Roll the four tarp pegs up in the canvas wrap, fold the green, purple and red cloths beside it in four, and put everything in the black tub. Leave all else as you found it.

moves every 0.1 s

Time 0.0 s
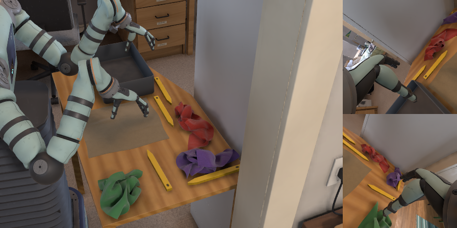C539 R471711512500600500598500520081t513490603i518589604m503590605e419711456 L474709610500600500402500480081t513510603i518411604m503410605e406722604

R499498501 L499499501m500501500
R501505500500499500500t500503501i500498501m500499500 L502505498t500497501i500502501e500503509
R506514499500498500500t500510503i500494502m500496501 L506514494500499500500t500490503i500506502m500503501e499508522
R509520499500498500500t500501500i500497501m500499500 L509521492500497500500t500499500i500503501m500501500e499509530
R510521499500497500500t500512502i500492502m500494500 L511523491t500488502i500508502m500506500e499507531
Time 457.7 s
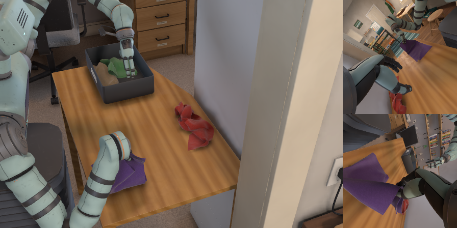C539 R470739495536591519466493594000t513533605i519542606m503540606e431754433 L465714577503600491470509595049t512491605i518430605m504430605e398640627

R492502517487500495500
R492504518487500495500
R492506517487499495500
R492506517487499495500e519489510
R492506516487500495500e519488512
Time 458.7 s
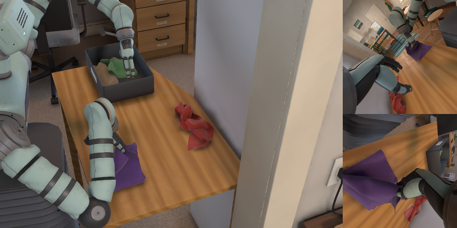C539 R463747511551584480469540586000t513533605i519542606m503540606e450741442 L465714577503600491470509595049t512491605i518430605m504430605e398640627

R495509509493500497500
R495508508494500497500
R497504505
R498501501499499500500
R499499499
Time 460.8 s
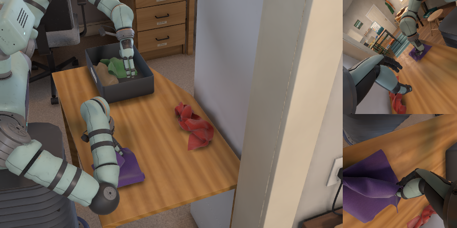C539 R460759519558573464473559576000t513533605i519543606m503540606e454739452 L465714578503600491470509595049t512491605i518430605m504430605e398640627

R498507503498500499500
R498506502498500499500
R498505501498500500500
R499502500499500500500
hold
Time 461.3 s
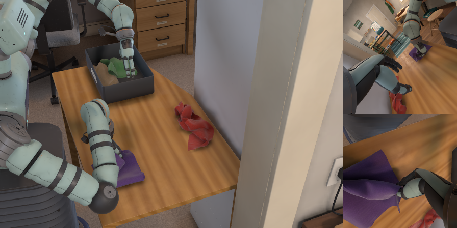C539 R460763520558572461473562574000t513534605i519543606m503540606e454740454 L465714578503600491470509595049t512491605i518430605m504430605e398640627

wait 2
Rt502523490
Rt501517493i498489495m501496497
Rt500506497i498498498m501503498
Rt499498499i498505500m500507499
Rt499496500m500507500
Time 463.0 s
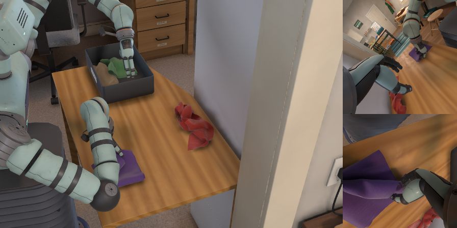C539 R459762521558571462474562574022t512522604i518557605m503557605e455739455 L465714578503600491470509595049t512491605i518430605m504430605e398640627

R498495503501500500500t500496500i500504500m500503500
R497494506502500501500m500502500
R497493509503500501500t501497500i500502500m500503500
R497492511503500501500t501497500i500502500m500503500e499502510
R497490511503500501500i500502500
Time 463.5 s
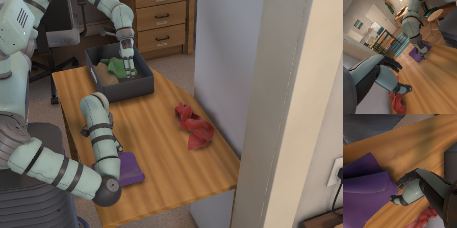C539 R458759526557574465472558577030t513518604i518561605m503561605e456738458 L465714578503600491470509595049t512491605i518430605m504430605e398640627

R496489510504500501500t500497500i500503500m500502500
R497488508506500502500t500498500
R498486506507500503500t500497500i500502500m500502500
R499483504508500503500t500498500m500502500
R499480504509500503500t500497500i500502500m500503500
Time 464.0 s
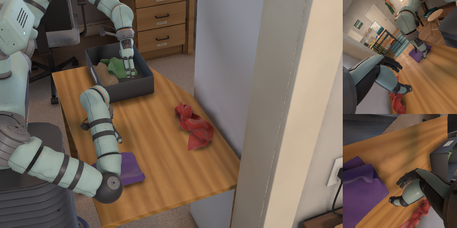C539 R458753530554580473470548582036t513515604i518563605m503564605e456737460 L465714578503600491470509595049t512491605i518430605m504430605e398640627

R499478504509500503500t500498500i500502500e500501500
R500478503508500503500e500500501
R500486501505500502500
hold
hold
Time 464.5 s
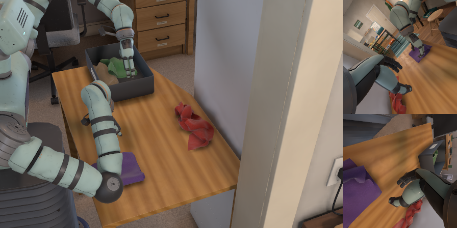C539 R458745532550585482468537587040t513513604i518565605m503566605e457736460 L465714578503600491470509595049t512491605i518430605m504430605e398640627

R493503499495504501500t500501500
R487507498491507502500t500502500i500498500m500498500
R487508498489508502500t500505500i500497500m500499500
R488509497489509503500t500502500i500498500m500498500
R489509496489509503500t500503500i500498500
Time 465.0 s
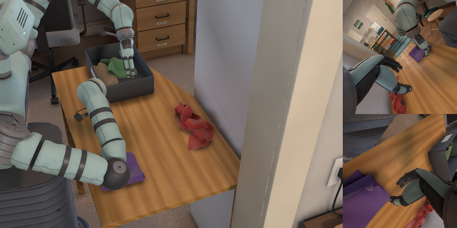C539 R452750530543581461479551583035t513516604i518563605m503564605e462727464 L465714578503600491470509595049t512491605i518430605m504430605e398639627

R490508496490509503500t501508499i500495500m500497500
R491508497490509503500t500501500i500499500m500499500
R492508496490509503500t500506499i500496499m500497499
R494508495491508503500t499497500i500501500m500499500e502494509
R495509494492507503500m500501500
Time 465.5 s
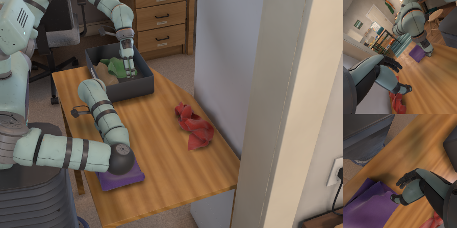C539 R448755527531574440488566574028t513520604i518560605m503561605e465718470 L465714578503600491470509595049t512491605i518430605m504430605e398640627

R495510493493507503500m500500501
R496509492493507503500m500501500
R497507492493508503500t500504500i500498500m500499500
R498505492494507503500t500500501i500499500m500498500
R500502491496504502500t500503500i500498500
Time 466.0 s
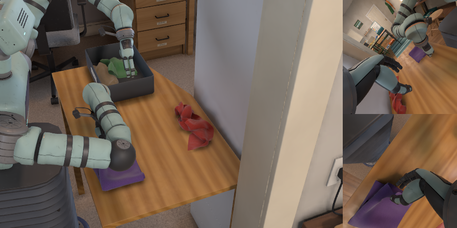C539 R446760523519566428494574567028t512519604i518560605m503561605e466715472 L465714578503600491470509595049t512491605i518430605m504430605e398640627

R500501491t500499500i500501500
R499500492i500501500
R499500492
R500500491
R500499491
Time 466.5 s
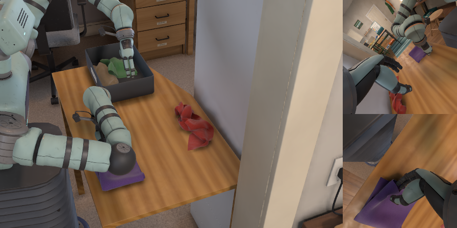C539 R446760519518566427494575566029t512519604i518560605m503560605e467715468 L465714578503600491470509595049t512491605i518430605m504430605e398640627

R500499492i500499500
R501499492
Re498505494
hold
hold
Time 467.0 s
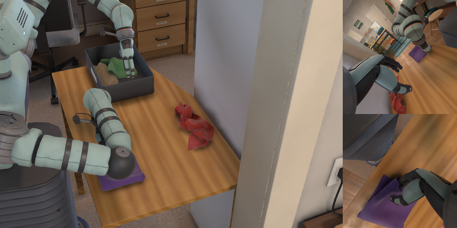C539 R447760517518566427494575566028t512519604i518559605m503560605e466716465 L465714578503600491470509595049t512491605i518430605m504430605e398639627

R499499499
Rt500502500i500498500m500497500
Rt501503500m500499500
R499500499t501508499i500495499m500497499
Rt500503500i500497500m500497500
R499500499t500502500m500499500
Rt500507498i500495499m500497499
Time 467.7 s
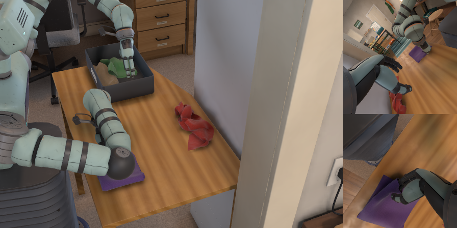C539 R447761516518566427494575566019t513524604i518555605m503556605e466717465 L465714578503600491470509595049t512491605i518430605m504430605e398639627

R499500500t500502500i500497500m500496500
Rt500501501i500497501
Rt500500502i500498501m500497501
R500500500t500502501i500496500m500496500
Rt500504500i500494500m500495500
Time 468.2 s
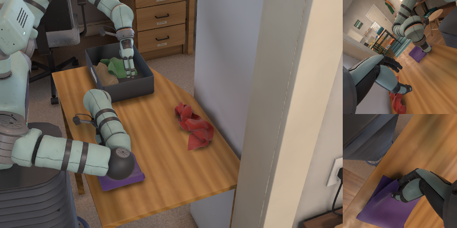C539 R447761517518566427494575566012t513527605i518551606m503552605e466717465 L465714578503600491470509595049t512491605i518430605m504430605e398639627

R499500500t500506500i500494500m500495500
Ri500494500m500495500
R499499500t500505500i500494499m500495500
Rt500506500i500494499m500495500
Rt500507499i500494498m500495500
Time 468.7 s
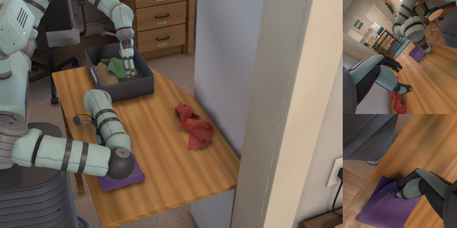C539 R447762517518566427494575566000t513532605i518544606m503545605e466717465 L465714578503600491470509595049t512491605i518430605m504430605e398639627

Rt500508499m500495500
Rt500509497i499495498m500499499
Rt501516494i498490496m501497497
Rt502523491i498485494m501495497
Rt503524490i498483493m501494497
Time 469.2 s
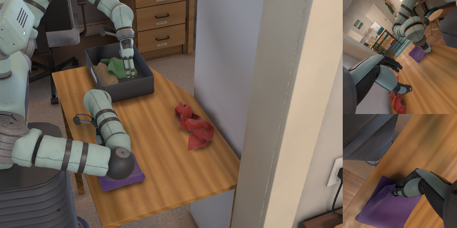C539 R447762517518566427494575566000t511536605i516544606m504540604e466717465 L465714578503600491470509595049t512491605i518430605m504430605e398639627

hold
Rm500495497
hold
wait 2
R497498500500498500500
R495498500500496500500
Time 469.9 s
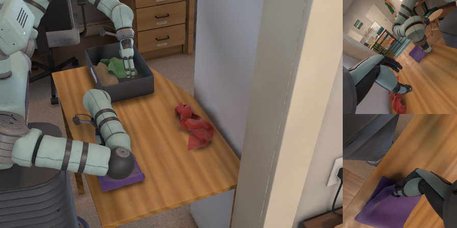C539 R446762517519566427493575566000t512536605i518544606m504539604e466717466 L465714578503600491470509595049t512491605i518430605m504430605e398639627

R494498500500496500500
R494499500500496500500
R494499500501495500500
R494498500501495500500
R494498500501495500500
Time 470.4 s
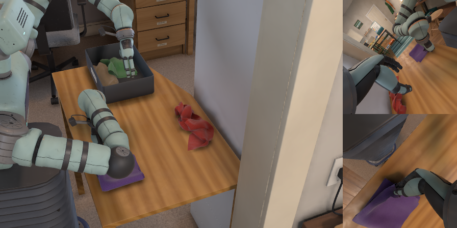C539 R444762518525566430487574566000t512536605i518544606m504539604e466718467 L465714578503600491470509595049t512491605i518430605m504430605e398639627

R493499500501495501500
R492499499501495502500
R492499499501496501500
R492500499501496501500
R492500499501495502500
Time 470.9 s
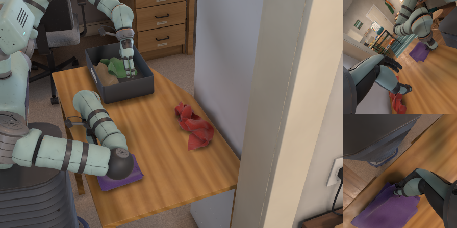C539 R440762518530568434479573565000t512536605i518544606m504539604e465720467 L465714578503600491470509595049t512491605i518430605m504430605e398639627

R495499499
hold
hold
hold
R503498499500502499500e500502499
R506497499499504498500e501500499
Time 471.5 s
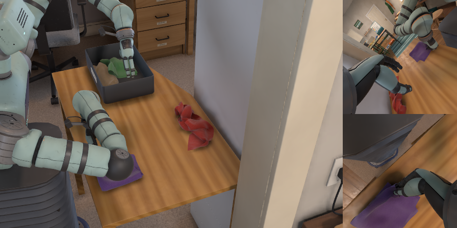C539 R440762518530568434479573566000t512536605i518544606m504539604e465720467 L465714578503600491470509595049t512491605i518430605m504430605e398640627

R507497499499505499500
R507497499499505499500
R507497499499505498500
R507498499499505498500
R506499499499505499500
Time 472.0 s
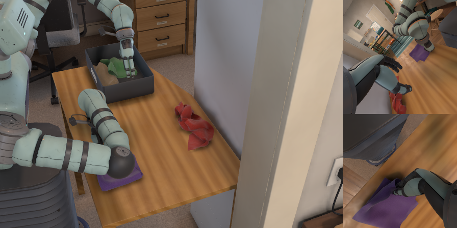C539 R444761518525566429488575566000t512536605i518544606m504539604e466718467 L465714578503600491470509595049t512491605i518430605m504430605e398640627

R506499499500504500500
R506499499500504500500
R506499499500505500500
R506499499500505500500
R505500499500504499500
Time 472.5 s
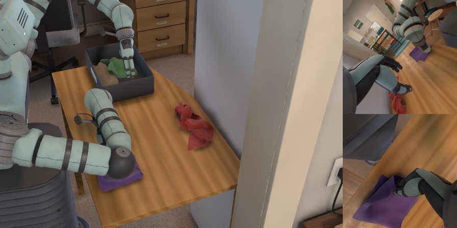C539 R448761518519566427493575566000t512536605i518544606m504539604e466717466 L465714578503600491470509595049t512491605i518430605m504430605e398640627

hold
R500499499
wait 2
R496498499501497500500 L499505491501504500500t501498500i500502500m500502500e510505500
R492498500501494499500 L499511483501508500500t501496500i500503500e518510499
R492498500501493498500 L499513481501509500500t500498500i500502500m500502500e520512499
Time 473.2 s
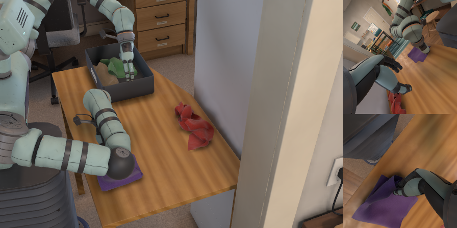C539 R447761518522566429492574566000t512536605i518544606m504539604e466717466 L465717574502600492476508597046t513490605i518431605m504431605e401641626

R492498499501492498500 L499513481501509500500t500495500i500505500m500505500e520514499
R491498499502492498500 L499513481501509500500i500505500m500505500e520513498
R491499499502493498500 L498514481501509500500i500503500m500502500e520513496
R492499499501493498500 L498513481501509499500t501490498i500506499m500503499e520511493
R492499499501493498500 L498514481501509500500t500496500i500505500m500505500
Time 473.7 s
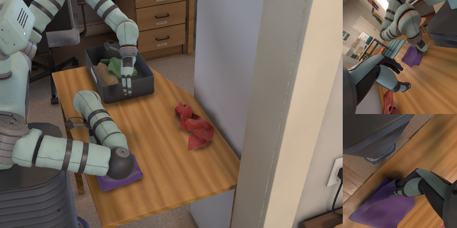C539 R443762518535567434485573567000t512536605i518544606m504539604e465719467 L464725564501600494493506600034t513483604i518437605m504436605e411647625

R492498499501492498500 L498514482501509500500t500497500i500505500m500505500
R492499499501492498500 L497514482501509500500t499498500i500504500m500505500
R492500499501493498500 L497514482501509500500t500497500i500504500m500505500
R492500499502494499500 L497514482501508499500t500497500i500504500m500505500
R495499500501496499500 L497515482501508499500t500497500m500504500
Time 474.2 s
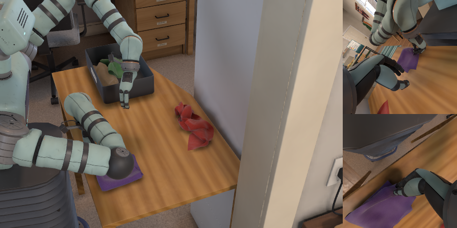C539 R440762518546567442478572566000t512536605i518544606m504539604e465720468 L464734555500600496510504599022t513478604i518444605m504444605e421651618

L496515482501508500500t500497500i500503500m500504500
R499499499 L496515481501508500500t500497500
L495516480500508499500t500499500m500501500
L495517480500509499500t500492498i500506498m500503499
L495517481501509500500t500497500i500504500m500504500
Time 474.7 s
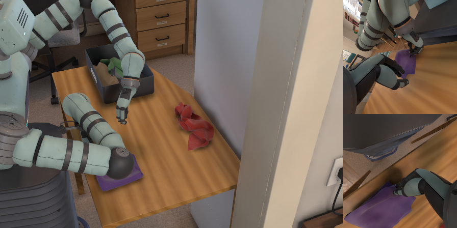C539 R439762518547567442478572566000t512536605i518544606m504539604e465720469 L462743544500600498526502597013t513474604i518448605m504448605e430657610

L495516482501508500500t500497500
L494516482500508499500t500499501i500502501m500503500
L495515483500508499500t500498501
L495515485501508499500t500497500i500504500m500504500
L495514487501508500500t500496500i500505500m500505500
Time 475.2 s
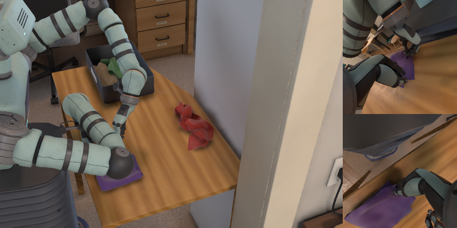C539 R439762518547567442478572566000t512536605i518544606m504539604e465720469 L459753535500600499541501591005t513470605i518453605m504453605e438664601

L495513489500508500500t500495500i500506500
L496513490m500504500
L496512491500501499500t500496500
L496511493t500494498i499505498m500502499
L496510494t501487495i499510496m500504498
